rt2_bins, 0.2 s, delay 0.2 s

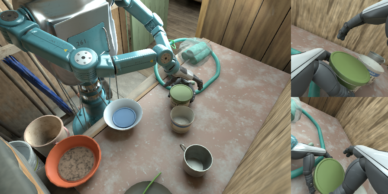R 568 162 913, -3 3 -100, 77 64 0, 96, tips 15 -31 112, 21 125 112, 4 125 113. L 567 169 839, 38 -82 -42, -91 -42 0, 91, tips 14 5 124, 21 -103 125, 4 -98 125. Camera 854 -403 1546, -44 49 -75, 74 67 0

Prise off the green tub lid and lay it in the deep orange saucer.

0 128 128 121 128 128 130 0 128 133 131 128 124 131 128 123 132 128 128 128 128 128 128 54 128 128 128 128 128 128 128 128 128
